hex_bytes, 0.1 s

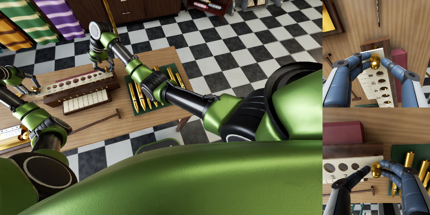R -323 603 486, 1 100 1, 93 -1 38, 21, tips 0 -21 145, 12 17 145, -12 18 146. L -697 603 352, 1 100 -1, -3 1 100, 21, tips 0 19 144, 12 -20 146, -12 -18 146. Base. Head -16 68. Camera 751, 0 93 37, 100 0 0

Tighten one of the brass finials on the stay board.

8008008008008036C3DB78008148078008008008007EE8088008008008008046B9DE28007F2807800825801800810804800800800800800
